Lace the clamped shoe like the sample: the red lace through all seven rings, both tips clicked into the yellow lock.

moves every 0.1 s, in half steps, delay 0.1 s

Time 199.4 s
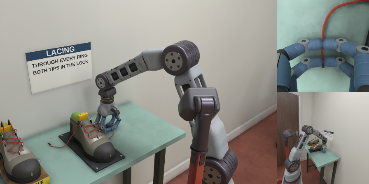C524 R468674524500600500422500437000t519494630i518505630m482507629r482493630e538570477

Ri500481486m500480486
hold
hold
R500496500
R500490500
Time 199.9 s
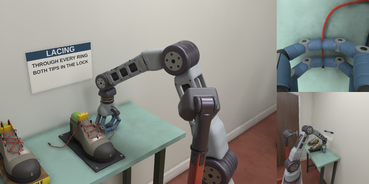C524 R468674524500600500422500437000t519495629i518505629m482507629r482493629e538570477

R500482500t500511492i500482488m500482488r500517488
R500478500t500508496i500488493m500487493r500512493
R500476500t499505497i500491495m500491495r500509495
R500480500
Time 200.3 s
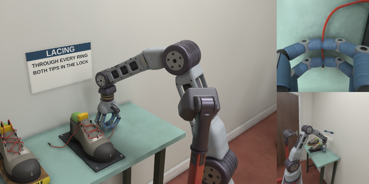C524 R468670524500600500422500437000t519494630i518505630m482507630r482493630e540569476

R500488500t500506496
hold
hold
hold
R501476497502492499500
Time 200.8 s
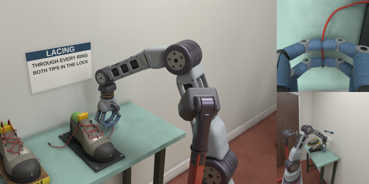C524 R468669524500600500422500437000t519494630i518505630m482507630r482493630e540569476

R502452493506482500500
R505440485513464500500
R508448480519446500500
R512452474523434498500
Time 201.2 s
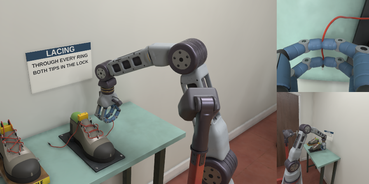C524 R469659522499600508439506421000t519494630i518505630m482507630r482493630e546565470

R512454473525430498500
R513456470526430495500t500507496i500489494m500489494r500511494
R511456471526428495500t500506496i500491494m500490494r500510494
R513456472526430491500t500508495i500488493m500488493r500512493
